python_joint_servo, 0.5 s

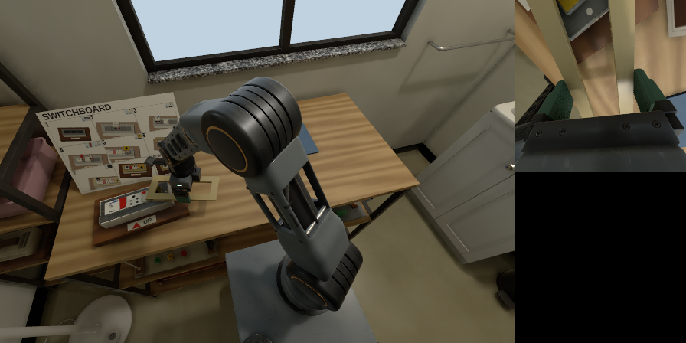R joints -36 27 110 7 37 -43, 415 275 111, 4 12 -99, 96 -28 0, 89. Torso joints 496. Base. Camera 10 148 713, 55 -15 -82, -26 -97 0
arm.servo_j([-0.628, 0.478, 1.922, 0.126, 0.644, -0.756])
arm.gripper.move(0.089)
torso.move(0.496)
base.move(0.000, 0.000, 0.000)

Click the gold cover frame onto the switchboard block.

arm.servo_j([-0.812, 0.747, 1.425, 0.123, 0.887, -0.940])
arm.gripper.move(0.081)
